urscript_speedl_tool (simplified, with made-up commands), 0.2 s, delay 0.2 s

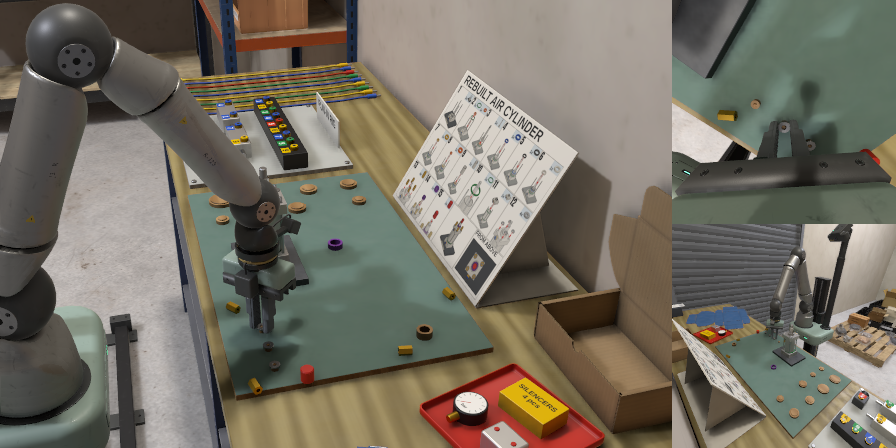R -129 776 1055, -1 100 0, 87 0 -49, 16. Base. Camera 1667, 0 49 87, 100 1 0

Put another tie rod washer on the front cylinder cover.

speedl(in_tool([0.009, -0.009, -0.097, 0.00, 0.00, 0.00]), a=5)
rq_move(226)
set_base([0.000, 0.000, 0.00])
